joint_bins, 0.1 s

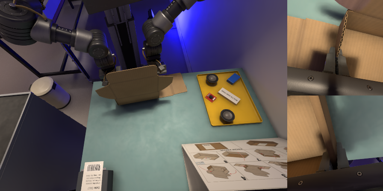R joints 94 18 -123 107 -59 -5 5, 465 -157 886, 0 -1 -100, -16 -99 1, 9. L joints 93 4 -127 98 -50 -27 -6, 547 53 880, 41 -7 -91, -15 -99 1, 3. Torso joints 802. Base. Camera 944 -91 1522, -49 8 -87, 31 95 -9

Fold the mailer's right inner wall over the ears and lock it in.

128 129 128 128 129 129 126 0 128 128 128 128 128 129 127 99 128 128 128 128
